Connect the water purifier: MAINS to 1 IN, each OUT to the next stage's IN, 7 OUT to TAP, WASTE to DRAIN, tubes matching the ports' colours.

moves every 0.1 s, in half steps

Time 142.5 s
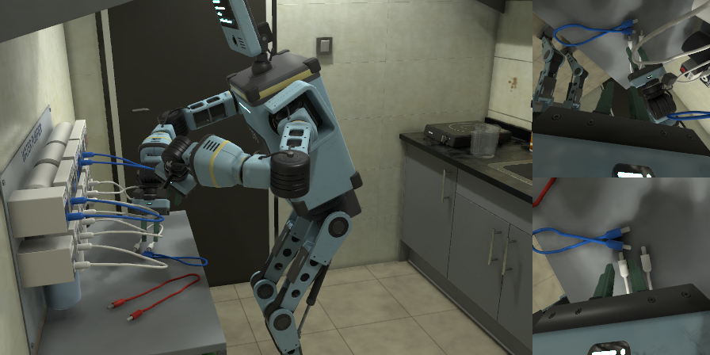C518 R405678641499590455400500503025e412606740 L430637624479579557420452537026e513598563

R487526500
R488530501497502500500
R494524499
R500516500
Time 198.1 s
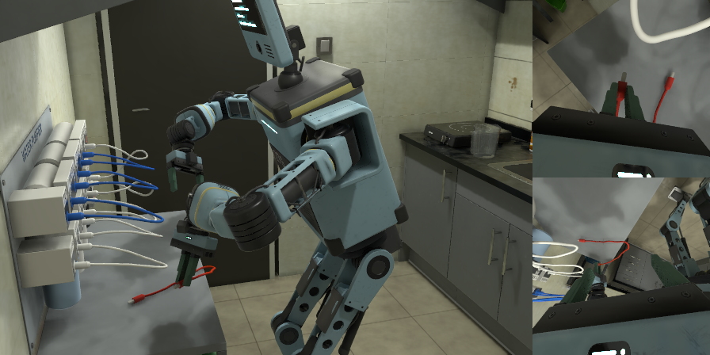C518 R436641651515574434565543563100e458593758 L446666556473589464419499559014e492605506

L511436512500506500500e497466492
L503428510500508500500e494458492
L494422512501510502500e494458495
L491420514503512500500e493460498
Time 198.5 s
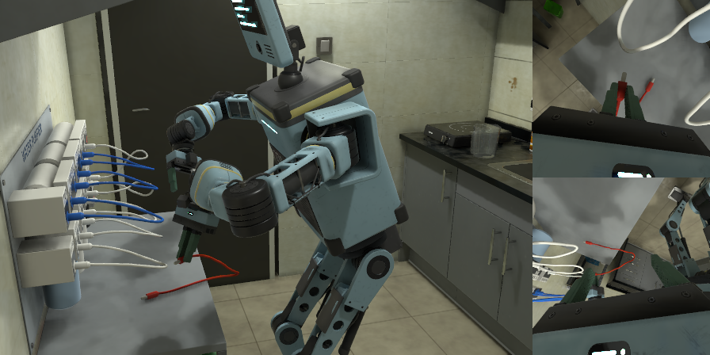C518 R436641651515574434565543563100e458593758 L446651558470589466423498564014e491597505

L489418516503512500500e492458499
L486416518501514502500e490456503
L484418519501514502500e489456506
L484418522504514502500e490446507
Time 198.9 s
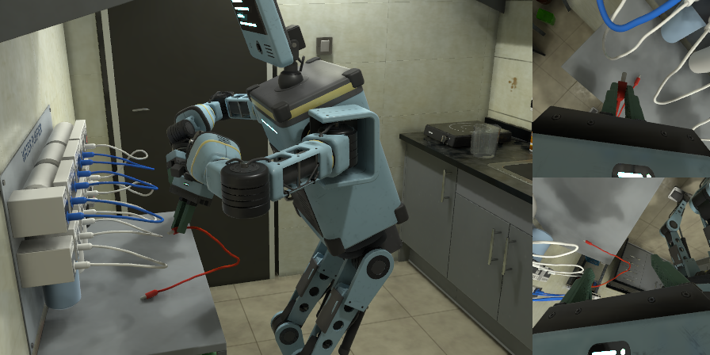C518 R436641651515574434565543563100e458593758 L443633562466589471430497571014e489587506

L484422525503514500500e490436507
L480418527501516502500e488440511
L480420527501516502500e490450513
L482422529504514502500e489460516
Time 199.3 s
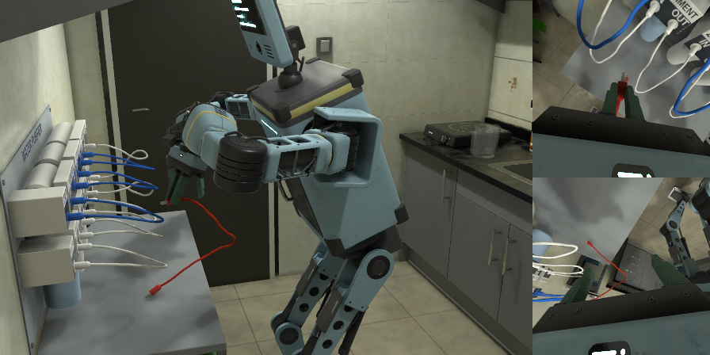C518 R436641651515574434565543563100e458593758 L439615568462589477439495579014e487575508

L480418530504514502500e495442516
L480418530503516500500e497434520
L478416531501516502500e497440520
L478416534504516502500
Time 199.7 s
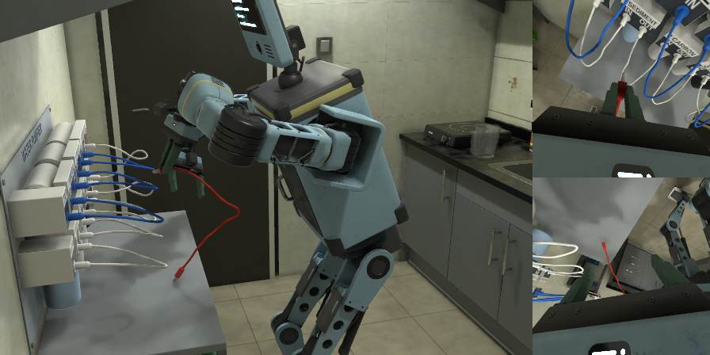C518 R436641651515574434565543563100e458593758 L435597575458589483448492585014e486562512

L476414538504518502500
L472418543504518502500
L470428547504518502500
L467438550503518500500
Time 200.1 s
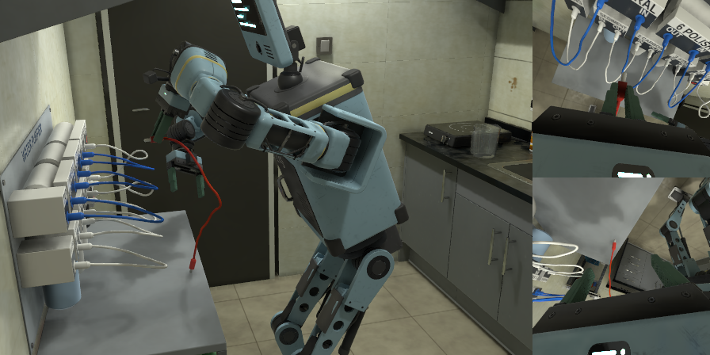C518 R436641651515574434565543563100e458593758 L429580584456589492461489591014e482555520

L467446550501516502500
L472458546502514503500
L474464542504514502500
R500500500 L476474538503512500500
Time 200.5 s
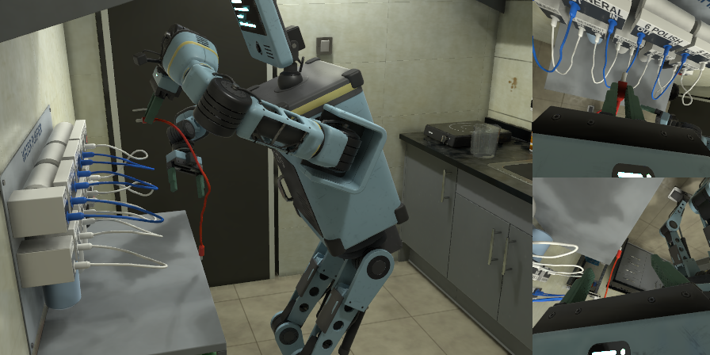C518 R436641651515574434565543563100e458593758 L422571594455589498471487595014e477551529

L478486534501508502500
L483496528501506502500e491492522
L488500521
L494502512
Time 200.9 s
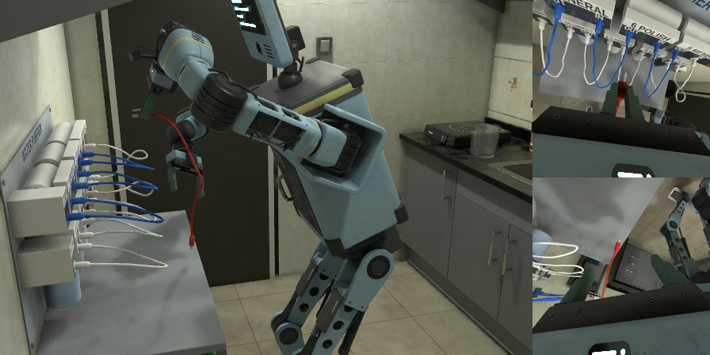C518 R436641651515574434565543563100e458593758 L419570600454589500475486596014e475549534

L498502504500502500500
hold
L499500498
hold
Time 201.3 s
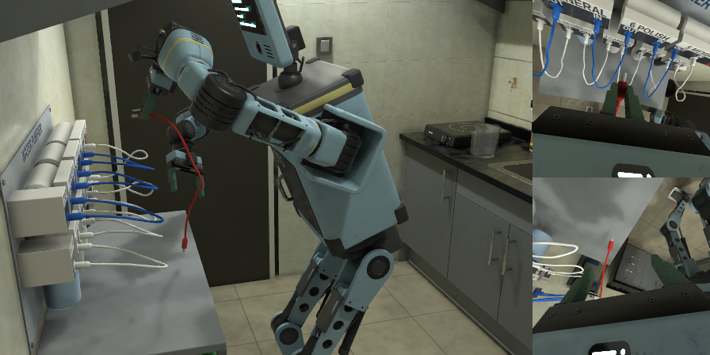C518 R436641651515574434565543563100e458593758 L419570600454589501475486596014e475549534

L500500500
hold
hold
hold
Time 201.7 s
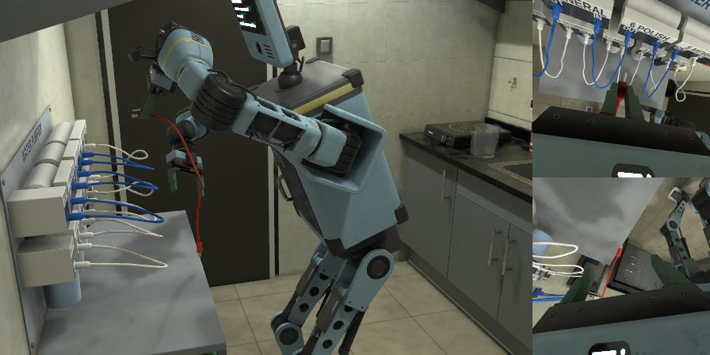C518 R436641651515574434565543563100e458593758 L419570600454589501475486596014e475549534

hold
hold
hold
hold
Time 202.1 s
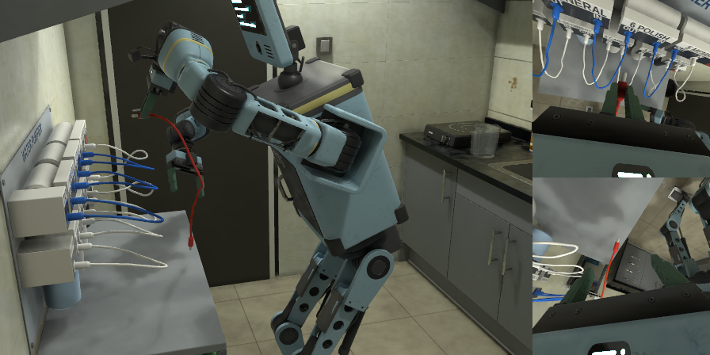C518 R436641651515574434565543563100e458593758 L419570600454589501475486596014e475549534

hold
hold
hold
hold
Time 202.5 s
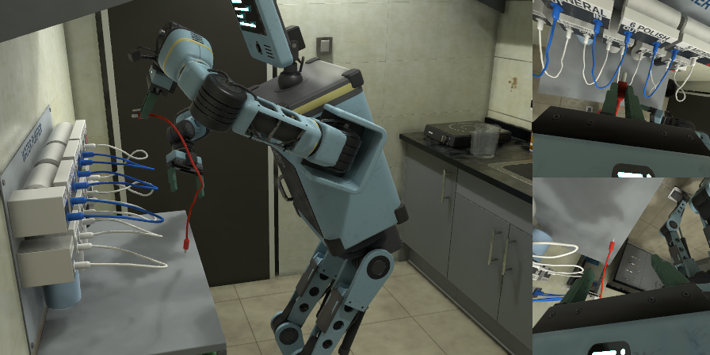C518 R436641651515574434565543563100e458593758 L419570600454589501475486596014e475549534

hold
hold
hold
hold
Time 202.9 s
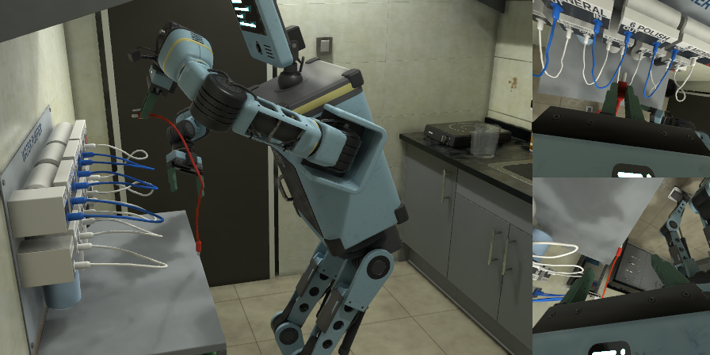C518 R436641651515574434565543563100e458593758 L419570600454589501475486596014e475549534

hold
hold
hold
hold
